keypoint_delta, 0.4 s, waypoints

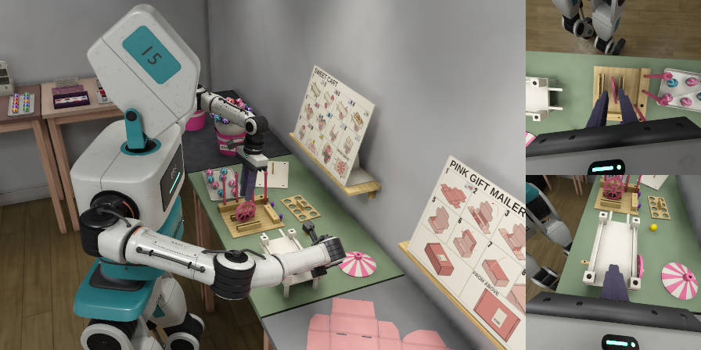R 116 975 1077, -23 76 60, 93 0 36, 0. L -50 934 1406, -14 99 -10, -55 1 83, 24. Base. Camera 1054, 0 52 85, 100 -1 0

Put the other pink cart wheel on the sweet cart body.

R500505500495502498504502501 L501505500499499502499499502 B500500500
